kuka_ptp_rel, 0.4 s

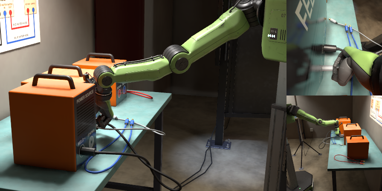R joints 50 20 34 -85 157, 626 -436 45, 56 -11 -82, -82 -22 -53, 0, tips 14 37 107, 19 53 109, 6 45 62, -10 43 55. Torso joints 806. Base. Camera 1367 857 588, -58 -77 -27, -80 60 1

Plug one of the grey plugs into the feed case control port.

PTP_REL {A1 1.64, A2 0.22, A3 -3.29, A4 1.70, A5 -0.82}
